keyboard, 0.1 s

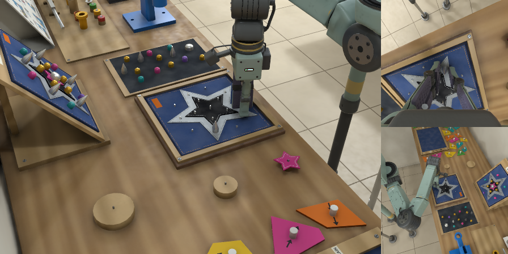R 106 646 826, 0 100 0, 4 0 -100, 19. Base. Camera 681, -1 65 76, 100 2 0

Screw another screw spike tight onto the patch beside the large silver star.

> q13
